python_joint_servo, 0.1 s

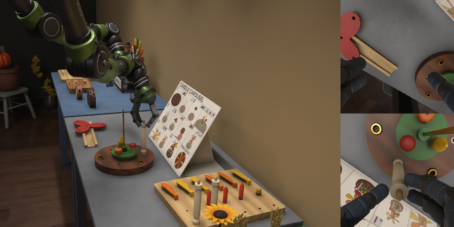R joints -25 23 61 -39 -93 -78, 571 -71 161, -1 0 -100, -23 97 1, 20, tips 0 -19 144, 12 17 146, -12 19 146. L joints 4 39 49 42 -95 92, 665 191 249, -13 -3 -99, 5 -100 3, 75, tips 0 47 145, 12 -46 147, -12 -45 147. Torso joints 826. Base. Camera -458 -1070 685, 72 61 -32, 65 -76 3
right.servo_j([-0.431, 0.405, 1.067, -0.677, -1.622, -1.357])
right.gripper.move(0.020)
right.move_thumb(0.000, -0.019, 0.144)
right.move_index(0.012, 0.017, 0.146)
right.move_middle(-0.012, 0.019, 0.146)
left.servo_j([0.078, 0.684, 0.852, 0.724, -1.657, 1.609])
left.gripper.move(0.075)
left.move_thumb(0.000, 0.047, 0.145)
left.move_index(0.012, -0.046, 0.147)
left.move_middle(-0.012, -0.045, 0.147)
torso.move(0.826)
base.move(0.000, 0.000, 0.000)

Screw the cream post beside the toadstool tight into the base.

right.servo_j([-0.424, 0.278, 1.256, -0.666, -1.296, -1.847])
right.gripper.move(0.019)
right.move_thumb(0.000, -0.018, 0.144)
left.servo_j([0.078, 0.686, 0.847, 0.724, -1.655, 1.607])
left.gripper.move(0.076)
